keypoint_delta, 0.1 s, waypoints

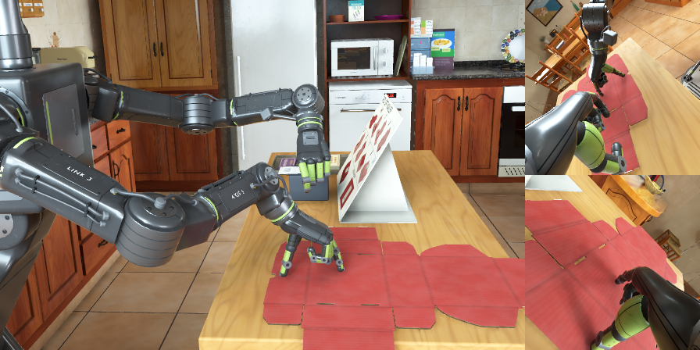R 81 505 1101, 0 100 2, 99 0 11, 71, tips 16 -12 123, 15 105 123, 6 43 75, -10 40 67, -22 39 59. L 87 404 1318, 1 100 -1, 2 1 100, 29, tips 16 -16 107, 16 -77 108, 6 -44 75, -10 -40 66, -21 -39 60. Base. Camera 518, -1 27 96, 100 4 0

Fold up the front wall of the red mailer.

R473510499505501500496500498t502499500i500492503m500500500r500500500l500500500 L499499499503500505503501496t500500500i499500500m500500500r500500501l500500500 B500500500
